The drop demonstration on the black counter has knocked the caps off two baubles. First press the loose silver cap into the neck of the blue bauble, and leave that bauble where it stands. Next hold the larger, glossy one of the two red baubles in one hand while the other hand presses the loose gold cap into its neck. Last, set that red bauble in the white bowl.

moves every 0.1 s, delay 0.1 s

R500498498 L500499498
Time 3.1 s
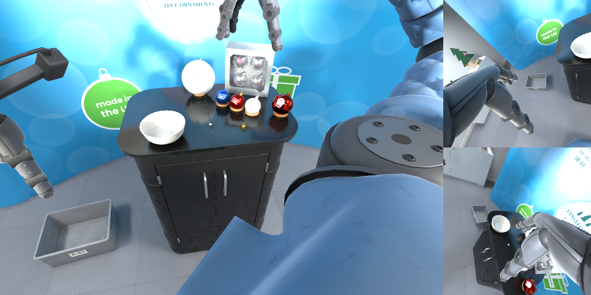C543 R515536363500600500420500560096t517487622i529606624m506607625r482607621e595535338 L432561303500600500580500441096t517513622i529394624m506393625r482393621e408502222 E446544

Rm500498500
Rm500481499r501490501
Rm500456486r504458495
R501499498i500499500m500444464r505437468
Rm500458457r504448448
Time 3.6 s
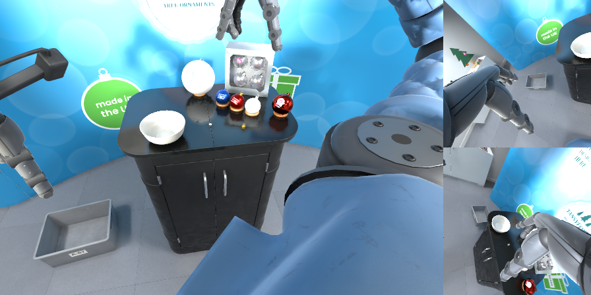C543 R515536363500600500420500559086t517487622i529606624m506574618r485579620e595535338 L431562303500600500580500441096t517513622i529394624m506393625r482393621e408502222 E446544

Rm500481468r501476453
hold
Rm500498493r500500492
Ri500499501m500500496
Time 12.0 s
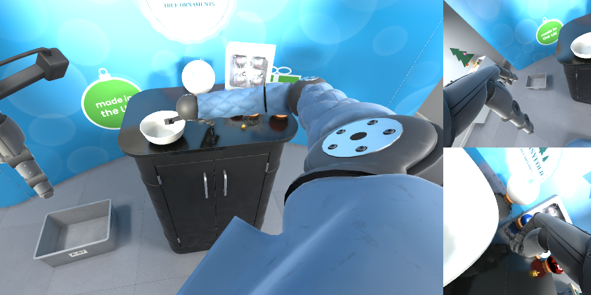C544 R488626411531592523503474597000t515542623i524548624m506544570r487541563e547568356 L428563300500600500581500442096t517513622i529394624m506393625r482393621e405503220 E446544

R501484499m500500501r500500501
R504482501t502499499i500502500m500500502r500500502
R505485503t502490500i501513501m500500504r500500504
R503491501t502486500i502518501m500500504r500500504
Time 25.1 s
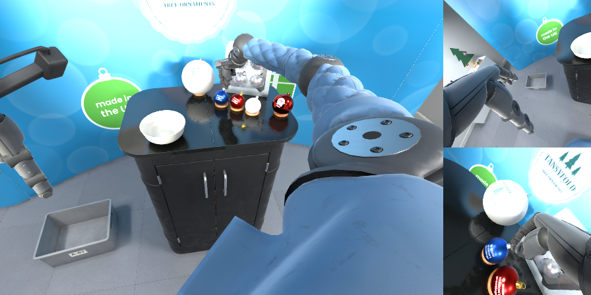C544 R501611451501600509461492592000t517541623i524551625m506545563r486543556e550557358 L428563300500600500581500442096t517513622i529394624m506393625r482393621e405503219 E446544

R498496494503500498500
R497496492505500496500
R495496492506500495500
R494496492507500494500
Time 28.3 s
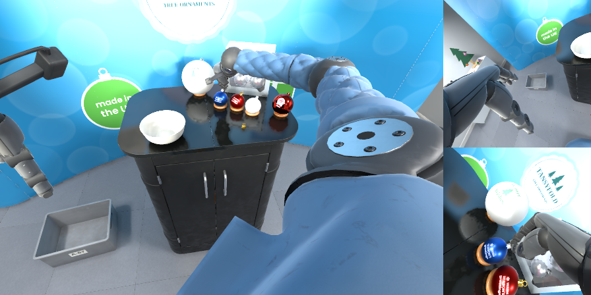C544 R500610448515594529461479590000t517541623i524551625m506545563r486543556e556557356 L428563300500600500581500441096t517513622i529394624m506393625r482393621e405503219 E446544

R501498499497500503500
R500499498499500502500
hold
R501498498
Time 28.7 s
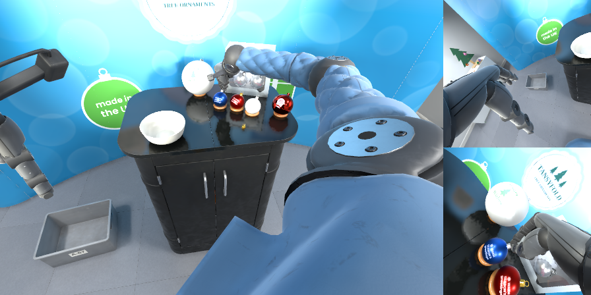C544 R500611448511596525462480590000t517541623i524551625m506545563r486543556e556557356 L427563300500600500581500441096t517513622i529394624m506393625r482393621e405503219 E446544

hold
hold
R499498497502500498500
R498497495505500496500
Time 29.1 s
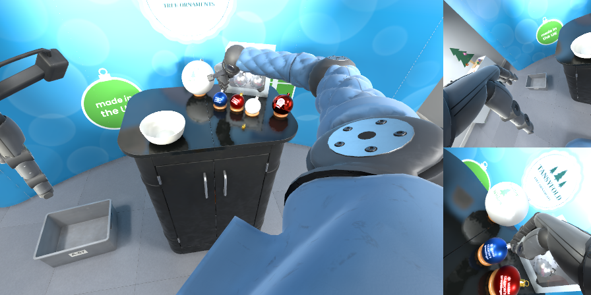C544 R500611448511596526462480590000t517541623i524551625m506545563r486543556e556557356 L428563300500600500581500442096t517513622i529394624m506393625r482393621e405503219 E446544

R496497493508500494500
R496497492510500492500
R495497491511500491500
R495498491511500491500
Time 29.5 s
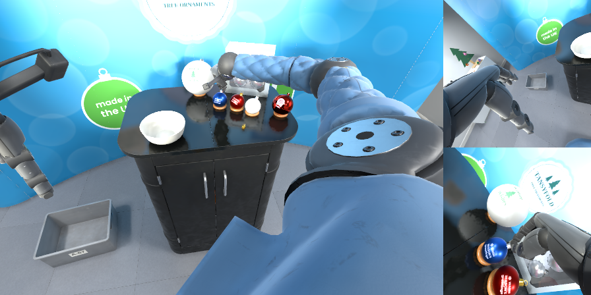C544 R498610446521590538459473587000t517541623i524551625m506545563r486543556e557557356 L427563300500600500581500442096t517513622i529394624m506393625r482393621e405503219 E446544

R495498492510500492500
R496498494508500494500
R497499495506500495500
R498499496505500496500
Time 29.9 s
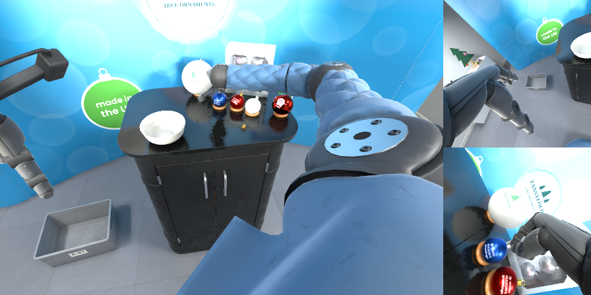C544 R497610445530581550456465583000t517541623i524551625m506545563r486543556e556559356 L428563300500600500581500442096t517513622i529394624m506393625r482393621e405503219 E446544

hold
hold
R500498498
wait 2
R499498497502500498500
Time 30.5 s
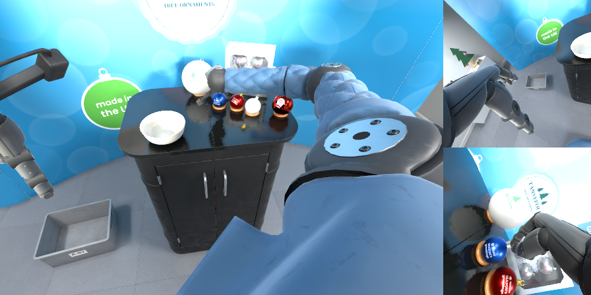C544 R496610444532579552455464582000t517541623i524551625m506545563r486543556e555560356 L428563300500600500581500442096t517513622i529394624m506393625r482393621e405503219 E446544

R498499496504500495500
R497499495505500494500
R498499496505500495500
R499500497e496500501
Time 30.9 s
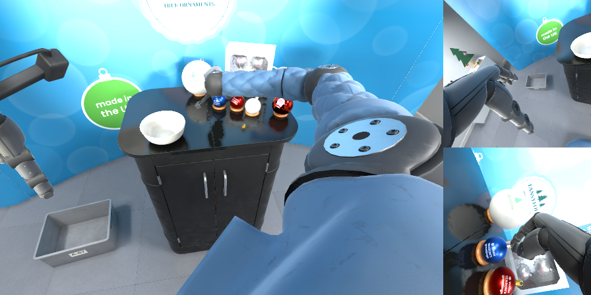C544 R495610443537574556453463580000t517541623i524551625m506545563r486543556e554561356 L428563300500600500581500441096t517513622i529394624m506393625r482393621e405503219 E446544

R500501498501500499500
R500502498
R500503498
Rt504507498i499489496
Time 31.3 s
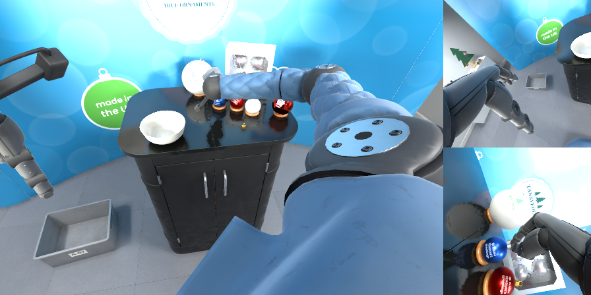C543 R501608445539571558453461579000t516542622i524551625m506545563r486543556e558560358 L432561302500600500581500441096t517513622i529394624m506393625r482393621e408501222 E446544

R500503499
hold
hold
R501505498
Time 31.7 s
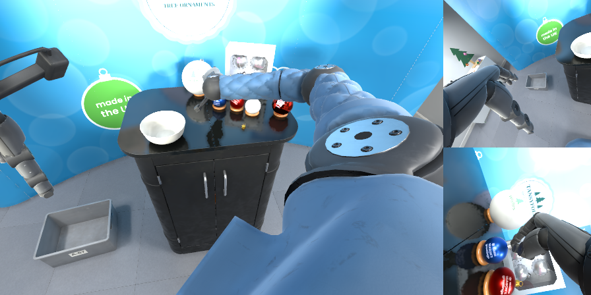C543 R501609445539571558453461579000t516542622i524551625m506545563r486543556e558560358 L432561303500600500581500441096t517513622i529394624m506393625r482393621e408502223 E446544

R501507498
R501508498
R501509498
hold
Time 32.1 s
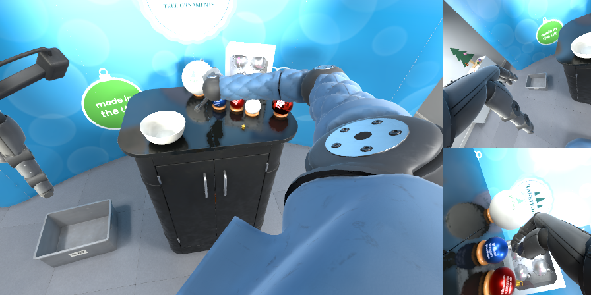C543 R501609446539571558453461579000t515542622i524551625m506545563r486543556e558560358 L432561303500600500581500441096t517513622i529394624m506393625r482393621e408502223 E446544

Rt506507498i499489495
hold
hold
R501505498
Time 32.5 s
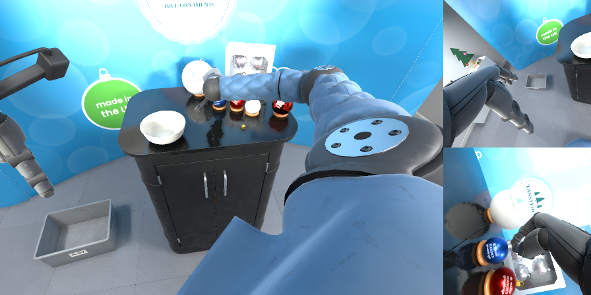C543 R501609446539571558453461579000t515543622i524552625m506545563r486543556e558560358 L432561303500600500580500441096t517513622i529394624m506393625r482393621e408502223 E446544

R501503498
R501502499
R502501500
R504500502499500500500
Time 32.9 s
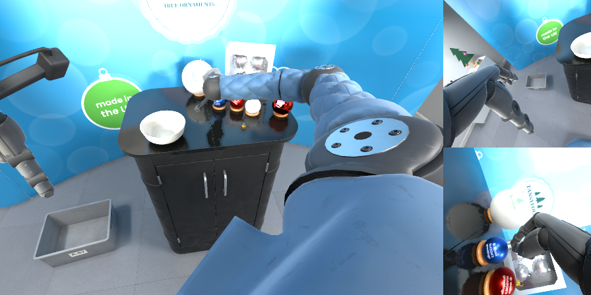C543 R501609445539571558453461579000t516542622i524551625m506545563r486543556e558560358 L432561303500600500580500441096t517513622i529394624m506393625r482393621e408502223 E446544

R506500505498500501500
R507500508496500502500
R508500509494500503500
R507499508492500504500t505506498i499491496
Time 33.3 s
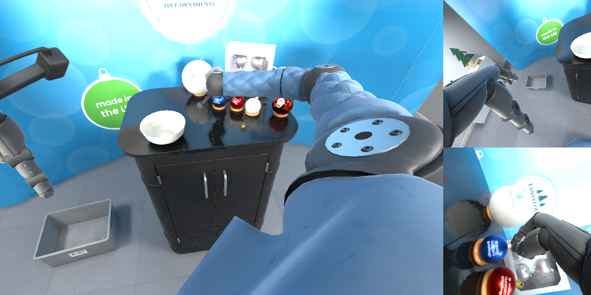C544 R498611447537575555453464581000t516542623i524551625m506545563r486543556e554561356 L428563300500600500581500441096t517513622i529394624m506393625r482393621e405503220 E446544

R507497508491500505500
R506496507491500506500
R505497506491500505500
R503497504493500504500
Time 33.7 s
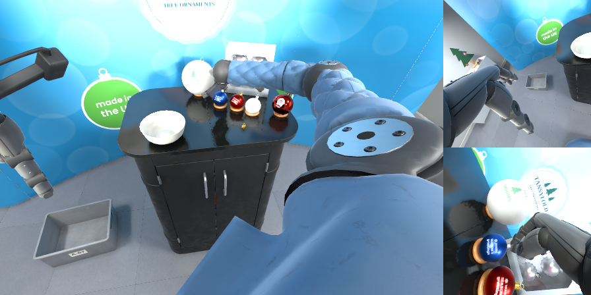C544 R500611450531584544455472585000t517540623i524551624m506545563r486543556e554559357 L428563300500600500581500441096t517513622i529394624m506393625r482393621e405503219 E446544

R501497501495500503500
Rt504509497i499490496
hold
hold
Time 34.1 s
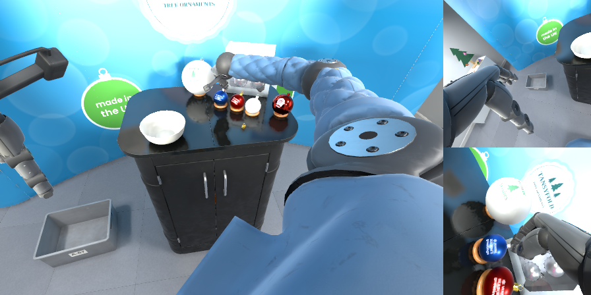C544 R500611451528588538456476587000t517540623i524551624m506545563r486543556e553559357 L428563300500600500581500441096t517513622i529394624m506393625r482393621e405503219 E446544

hold
Rt504508498i499491497
R500498497t503505499i499494498
Rt501502499i500498499
R500498498t500499500i500500499
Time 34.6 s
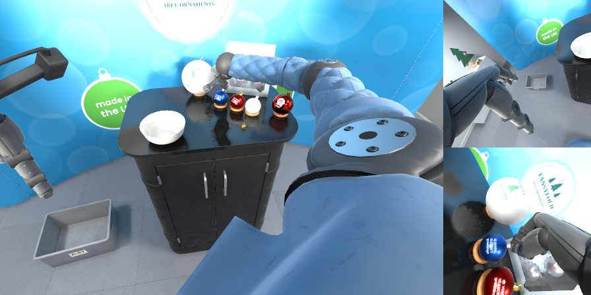C544 R500611451528588538456476587000t517540623i524551625m506545563r486543556e553559357 L428563300500600500581500442096t517513622i529394624m506393625r482393621e405503219 E446544

Ri500501500
Rt500498500i500502500
Rt500498500i500502500
Rt501494500i501507500m500500502r500499502
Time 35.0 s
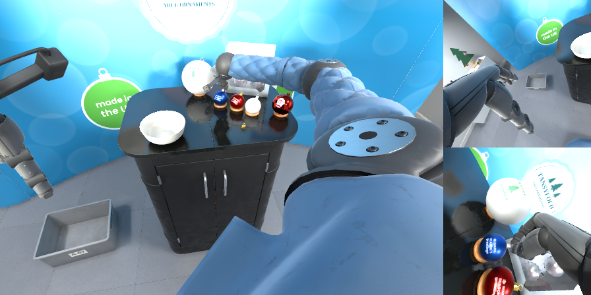C544 R500611451528588538456476587000t517538623i524553625m506545563r486543556e553559357 L428563300500600500581500442096t517513622i529394624m506393625r482393621e405503219 E446544

Rt500492500i501508500m500499506r500498506
Rm500500506r500497506
Rt499497500m500500506r500498507
Rm500500506r500499505
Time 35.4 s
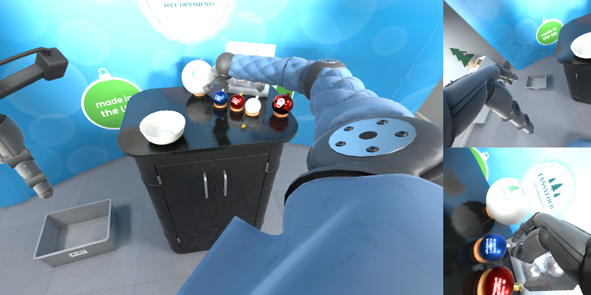C544 R500611451528588538456476587004t517531623i525560625m506544568r487541561e553559357 L428563300500600500581500442096t517513622i529394624m506393625r482393621e405503219 E446544

Ri500501500
Rm500499504r500500502
hold
Rm500500501
hold
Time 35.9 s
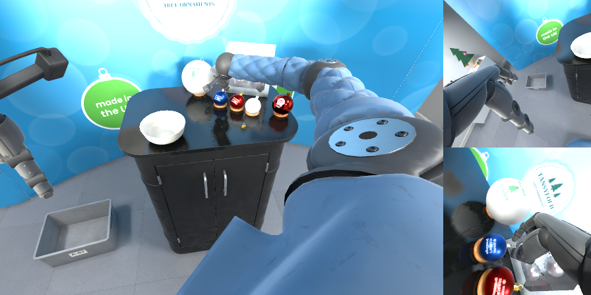C544 R500611451528588538456476587006t516530623i525562625m506543575r487540566e553559357 L428563300500600500581500442096t517513622i529394624m506393625r482393621e405503219 E446544

R500493497
R499486496t500497500i500503500
R498480495499501502500t500495500i500505500
R499476493498502503500t500497500i500503500
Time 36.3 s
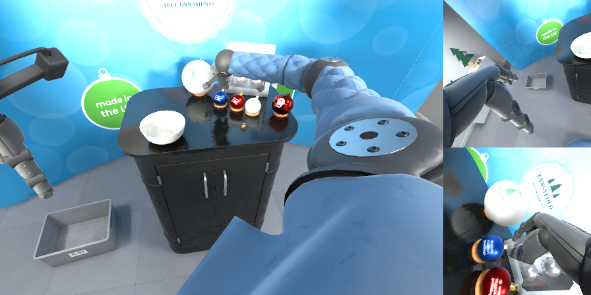C544 R500608450528588538456476587008t516529623i525563625m506544575r487540566e553558357 L428563300500600500581500442096t517513622i529394624m506393625r482393621e405503219 E446544

R507471491497504506500t501494500i501506500
R515469488496506509500t500498500i500502500
R526474487495508511500t500493500i500507500
R534482486494508512500t500498500i500502500
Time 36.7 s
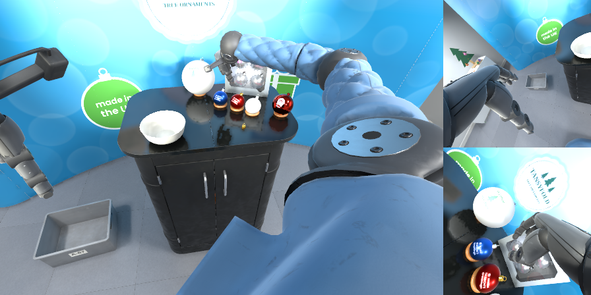C544 R504596446520593532465477591015t517524624i525569625m506544575r487540566e559553356 L428563300500600500581500442096t517513622i529394624m506393625r482393621e405503219 E446544

R538486486493508513500t500493500i501507500
R538487486493509513500t500498500i500502500
R539489485494509513500t500493500i501507500
R542494485494508512500t500498500i500501500
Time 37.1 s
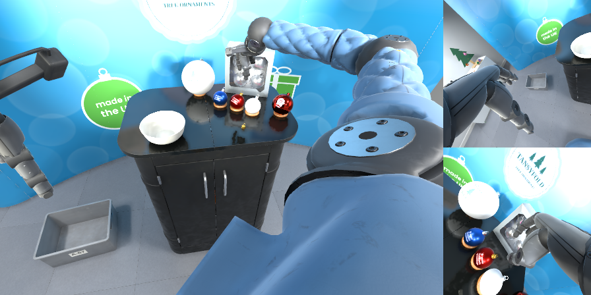C544 R520591440505598520482481597023t517519624i526574625m506544575r487540566e574545350 L427563300500600500581500442096t517513622i529394624m506393625r482393621e404503219 E446544

R544501486494507511500t500493500i500506500e527485480
R543506487495506510500t500489500i501510500
R542510488496506508500t500484500i501515500
R541513488496505507500t500482500i501517500
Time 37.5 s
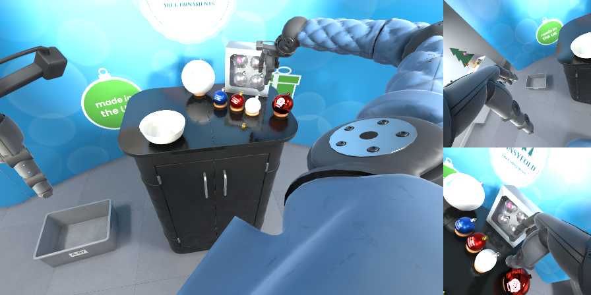C544 R538592435490599513495487599037t517510624i527583625m506544575r487540566e587537341 L427563300500600500581500442096t517513622i529394624m506393625r482393621e404503219 E446544

R541515488496505507500t500482499i501515500
R540514489497505507500t500486498i501514499
R532510491497504506500
R523506493498503504500
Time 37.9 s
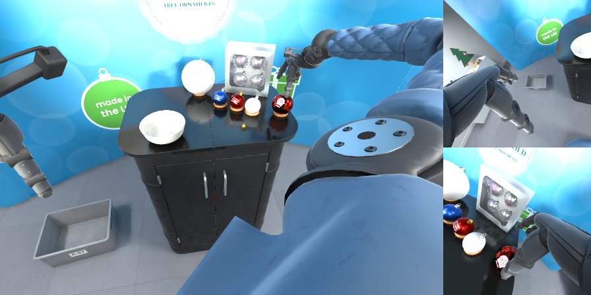C544 R555599430481598508504492600068t516489623i529604624m506544575r487540566e593532333 L427563300500600500581500442096t517513622i529394624m506393625r482393621e404503219 E446544

R512503495
hold
hold
hold
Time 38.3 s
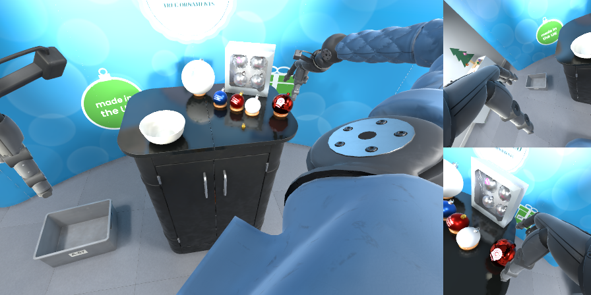C544 R560601429478597508506494600069t516487622i529603624m506544575r487540566e595532331 L427563300500600500581500442096t517513622i529394624m506393625r482393621e404503219 E446544

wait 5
Rm500500501
Rm500501511r500499505
Rm500510531r500503526
Ri500503499m500538546r498529550
